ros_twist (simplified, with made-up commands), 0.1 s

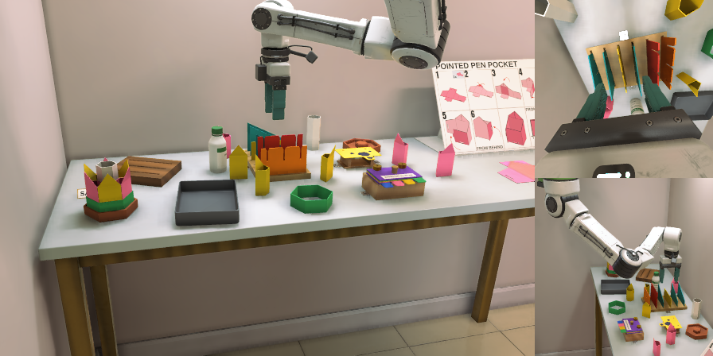R 735 -286 140, -1 1 -100, -80 60 1, 63. Base. Camera -3 646 443, 58 -72 -38, -77 -63 1

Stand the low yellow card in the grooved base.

twist: {linear: {x: 0.008, y: 0.001, z: -0.148}, angular: {x: -0.05, y: -0.03, z: 0.01}}
gripper: {position: 0.023}
cmd_vel: {linear: {x: 0.000, y: 0.000}, angular: {z: 0.00}}
